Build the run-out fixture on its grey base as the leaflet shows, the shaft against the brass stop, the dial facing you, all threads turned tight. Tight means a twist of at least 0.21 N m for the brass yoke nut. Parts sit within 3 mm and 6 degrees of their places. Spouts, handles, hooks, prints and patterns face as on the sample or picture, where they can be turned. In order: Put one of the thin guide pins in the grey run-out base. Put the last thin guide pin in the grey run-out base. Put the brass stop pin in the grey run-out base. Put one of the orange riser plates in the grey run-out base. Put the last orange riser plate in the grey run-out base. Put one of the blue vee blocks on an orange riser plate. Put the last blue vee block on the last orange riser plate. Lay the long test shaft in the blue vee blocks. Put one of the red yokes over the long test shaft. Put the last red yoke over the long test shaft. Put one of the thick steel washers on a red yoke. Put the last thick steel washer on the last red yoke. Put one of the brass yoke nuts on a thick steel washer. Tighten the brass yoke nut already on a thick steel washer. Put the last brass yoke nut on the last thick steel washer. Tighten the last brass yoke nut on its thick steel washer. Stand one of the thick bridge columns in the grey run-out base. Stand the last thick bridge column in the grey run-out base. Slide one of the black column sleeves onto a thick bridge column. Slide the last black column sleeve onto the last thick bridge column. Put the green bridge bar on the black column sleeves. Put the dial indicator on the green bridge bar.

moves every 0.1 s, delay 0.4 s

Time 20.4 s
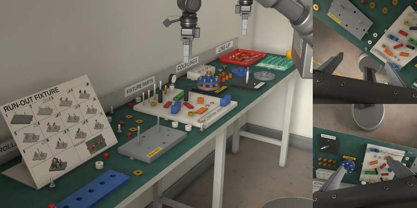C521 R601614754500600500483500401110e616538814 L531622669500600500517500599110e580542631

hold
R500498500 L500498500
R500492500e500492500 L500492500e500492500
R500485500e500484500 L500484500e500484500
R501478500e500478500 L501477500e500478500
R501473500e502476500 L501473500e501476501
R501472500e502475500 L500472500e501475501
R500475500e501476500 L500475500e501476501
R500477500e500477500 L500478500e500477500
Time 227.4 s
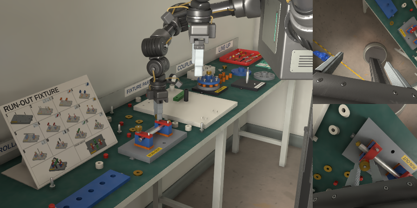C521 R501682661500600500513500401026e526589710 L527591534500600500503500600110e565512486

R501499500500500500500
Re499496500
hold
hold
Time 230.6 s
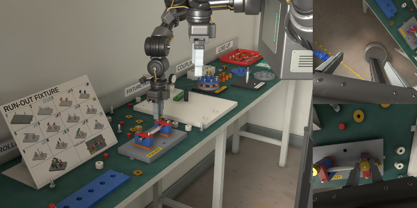C521 R501681661500600500562500578026e522577707 L527591534500600500503500600110e565512486

R501500501500556500500
R501500501500555500500
R501500501500555500500e503509503
R501500501500556500500
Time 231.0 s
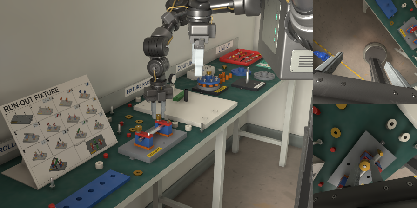C521 R501682661500600500599500512026e524583709 L527591534500600500503500600110e565512486

R501500501499555500500e503507504
R501500501499555500500e501502502
R501500501500555500500
R501500500500557499500
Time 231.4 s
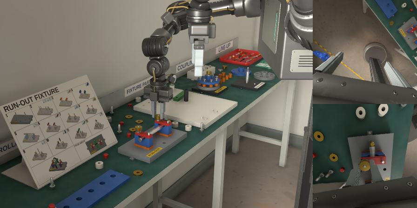C521 R501682661500600500579500439026e525587710 L527591534500600500503500600110e565512486

R500500500500480500500
hold
hold
hold
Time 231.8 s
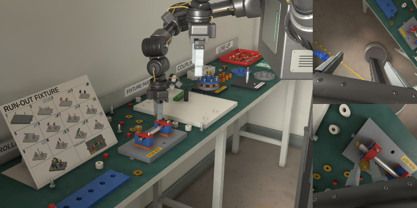C521 R502682661500600500515500401027e526590711 L527591534500600500503500600110e565512486

hold
R500500500500507500490
R500500500500514500490
R500500500500512500490
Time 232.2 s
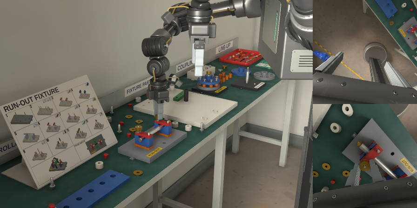C521 R501682661500600500540500408026e526588710 L527591534500600500503500600110e565512486

hold
hold
hold
hold
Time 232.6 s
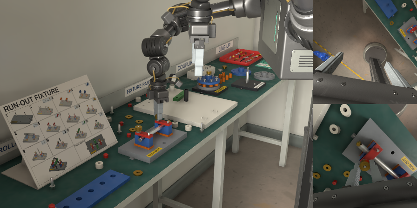C521 R501682661500600500530500405025e526589710 L527591534500600500503500600110e565512486

R500500500500502500515
hold
hold
hold
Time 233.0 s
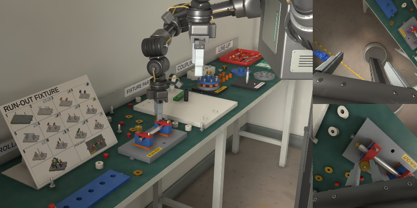C521 R501682661500600500529500404025e526589710 L527591534500600500503500600110e565512486

R500497500
R500492500
R500483503e498484505
R500473509e497471509
R500469520500490500496e501469518
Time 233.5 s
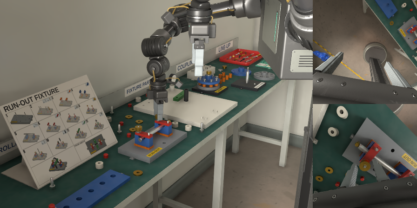C521 R501682661500600500527500404040e526589710 L527591534500600500503500600110e565512486

R499472534500473500500e507472528
R499481545500459500500e512476534
R499488551500454499500
R498494553500454499500
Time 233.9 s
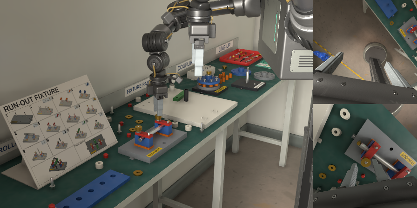C521 R501674663499600500528500404040e526580715 L527591534500600500503500600110e565512486

R498498553500454500500
R498499552500454500500
R499500552500453500500e519488527
R498500552500453501500e518487524 Le500501500
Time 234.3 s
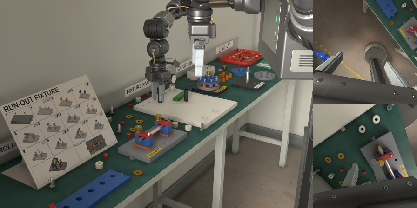C521 R501666681500600500575500433036e532571729 L527591534500600500503500600110e564512486

R498500552500453501500
R498500552501454500500
R498500553501454500500
R498500552500454501500
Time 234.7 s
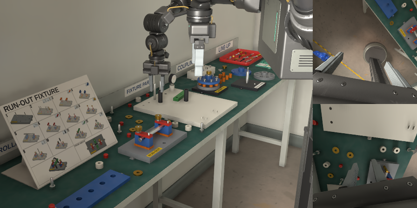C521 R500666703500600499600500492036e540567741 L527591534500600500503500600110e565512486

R497500552500453501500e515498515
R498501553501453500500e512503513
R499503553501453500500e511507510
R498504549500454500500e509509508 Le500501500
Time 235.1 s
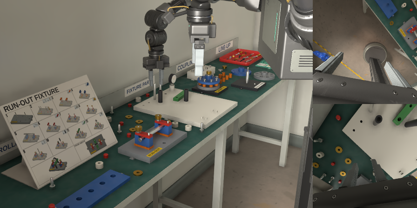C521 R499666724500600500584500554036e547564748 L527591534500600500503500600110e565512486

R498505544500453500500e505511504
R499507533500453501500e502507502
R500508521501453501500e501507501
R499506510501463501500e499506500
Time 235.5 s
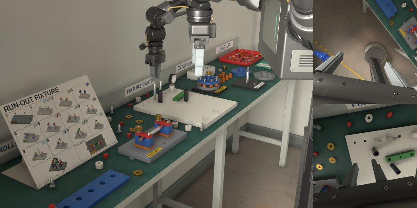C521 R499667745500600500534500594036e551566752 L527591534500600500503500600110e564512486

R500503503501480500500
hold
hold
hold
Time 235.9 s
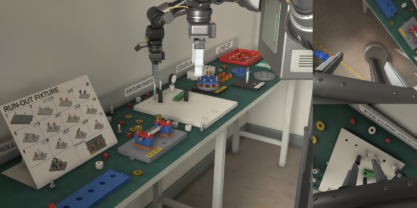C521 R498670758500600500471500596036e552569752 L527591535500600500503500600110e564512486

R500503500500500500492
R500507500
R500514499
R499520499
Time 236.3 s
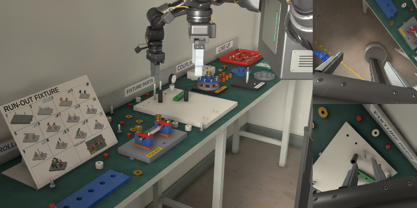C521 R498670758500600500461500592036e552569752 L527591534500600500503500600110e564512486

R499524500
R500523500
R500517500
R500510500
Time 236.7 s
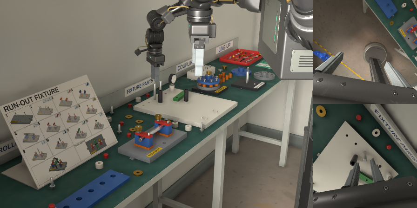C521 R498675758500600500461500592028e550573751 L527591534500600500503500600110e564512486

R500505500
R500501500
hold
R500499500500500500472
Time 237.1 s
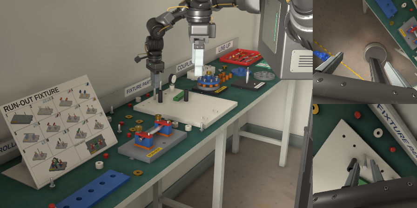C521 R498683758500600500461500592028e549578749 L527591534500600500503500600110e564512486

hold
R500500500
hold
hold
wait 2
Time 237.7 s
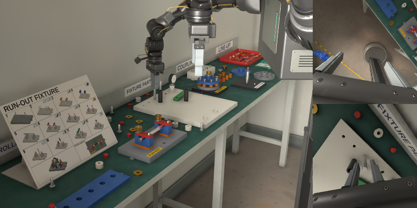C521 R498683758500600500461500592021e549578749 L527591534500600500503500600110e564512486

hold
R500494500
R500485500
R500470500
R501458500
R501448498499501500500
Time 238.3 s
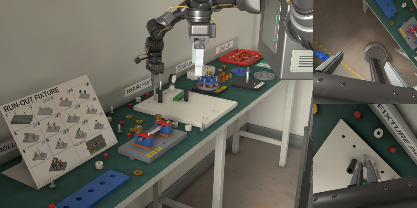C521 R498683758500600500461500592011e549578749 L527591534500600500503500600110e564512486

R501445495499503499500
R501446484500504499500
R502454471500505499500
R503466458500505500500
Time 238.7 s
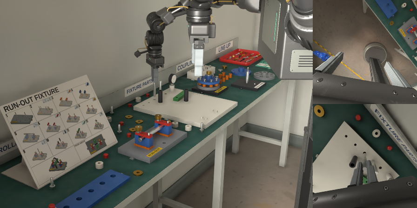C521 R498670758499600500461500592011e552568753 L527591535500600500503500600110e564512486

R504478449500505500500
R505490444500505499500e491492492
R504496441499506499500e486495488
R504501441499506500500e483499485
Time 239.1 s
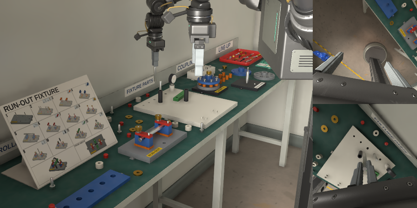C521 R498650750500600500467500594011e555558755 L527591535500600500503500600110e564512486

R505503442500505500500e481502483
R505503442500505500500e477497477
R505503442499505500500e475492472
R505503441499506500500
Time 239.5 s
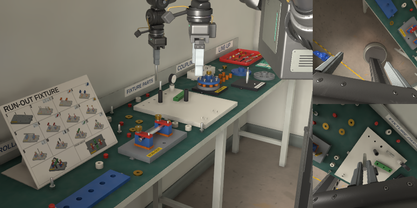C521 R500646727500600500474500597011e550556751 L527591534500600500503500600110e564512486

R505503442500506500500
R505503441500505500500
R505503441499505500500
R505503442499505500500
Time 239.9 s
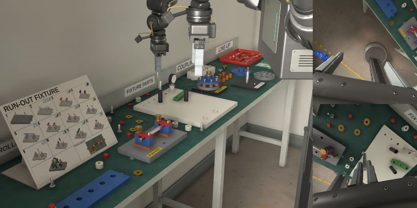C521 R502648704500600500481500598011e541554741 L527591535500600500503500600110e564512486

R504503443500506500500
R505504443500506500500e478503453
R505505442500505500500e480499449
R505511443499505500500e483498448
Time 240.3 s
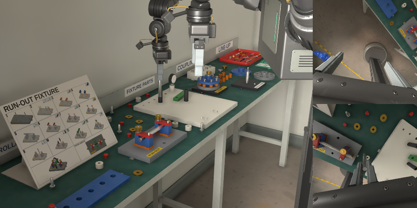C521 R504649680500600500489500599011e530556726 L527591534500600500503500600110e564512486

R504517447499505500500
R504528455500506500500
R503538462500506500500
R502545476500505500500
